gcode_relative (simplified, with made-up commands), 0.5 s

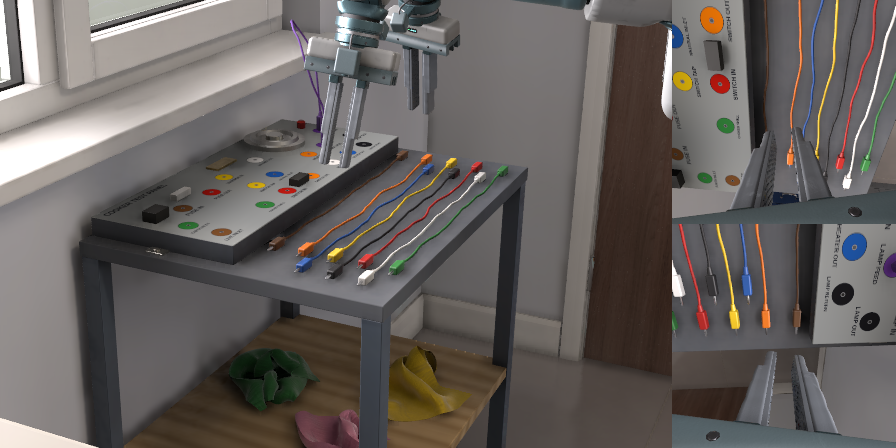R 589 -280 880, 5 -26 -96, 98 -15 9, 19. L 580 89 888, 7 25 -96, -98 -17 -11, 19. Base. Camera -82 1503 1394, 39 -84 -36, -90 -43 1

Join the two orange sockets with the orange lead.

T1 G91 G1 X-13.2 Y19.3 Z-27.2 A-17.7 B5.6 C3.8 S18.9
T2 G91 G1 X-4.0 Y70.8 Z-32.7 A17.4 B6.6 C-4.9 S18.9
